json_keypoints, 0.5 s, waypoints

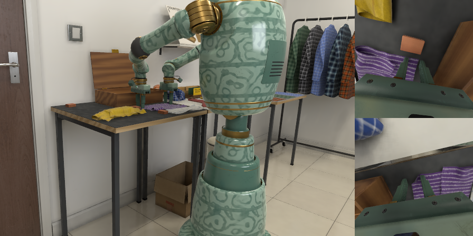R 548 -128 813, 0 0 -100, -100 0 0, 34. L 554 92 814, 1 -1 -100, 100 -1 1, 29. Base. Camera -597 1108 1094, 64 -74 -22, -75 -66 4
{"right": {"points": [547.2, -127.7, 933.2, 574.6, -127.9, 813.3, 520.4, -128.0, 813.2]}, "left": {"points": [552.1, 93.7, 933.6, 577.8, 92.3, 813.9, 529.3, 92.6, 813.3]}, "base": [0.0, 0.0, 0.000]}

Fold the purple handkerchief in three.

{"right": {"points": [547.4, -127.8, 930.7, 573.3, -128.0, 810.8, 522.1, -128.1, 810.6]}, "left": {"points": [551.7, 93.4, 932.0, 576.0, 92.1, 812.2, 530.4, 92.4, 811.7]}, "base": [0.0, -0.1, 0.000]}
